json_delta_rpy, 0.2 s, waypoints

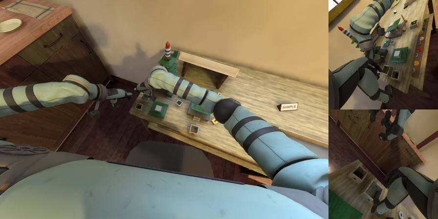R 438 178 50, 0 0 -100, 24 97 0, 37, tips 13 6 94, 13 73 95, 5 37 62. L 341 241 123, 0 0 -100, -70 72 0, 28, tips 13 -12 90, 13 -67 91, 5 -37 63. Base. Head 8 58. Camera 125 12 582, 41 7 -91, 14 -99 -2

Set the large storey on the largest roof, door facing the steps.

{"right": {"position": {"x": 0.1, "y": 0.2, "z": -10.0}, "grip": 0.47, "thumb": {"thumb_x": 0.0, "thumb_y": -0.5, "thumb_z": 0.5}, "index": {"index_x": 0.0, "index_y": 1.0, "index_z": 1.0}, "middle": {"middle_x": 0.0, "middle_y": 0.1, "middle_z": 0.0}}, "left": {"position": {"x": 0.1, "y": 0.0, "z": 0.0}, "thumb": {"thumb_x": -0.2, "thumb_y": -0.2, "thumb_z": 0.7}, "index": {"index_x": 0.0, "index_y": -0.1, "index_z": 0.0}, "middle": {"middle_x": 0.0, "middle_y": 0.8, "middle_z": -0.6}}, "base": {"forward": 0.0, "left": 0.2, "turn_left": 0.0}}
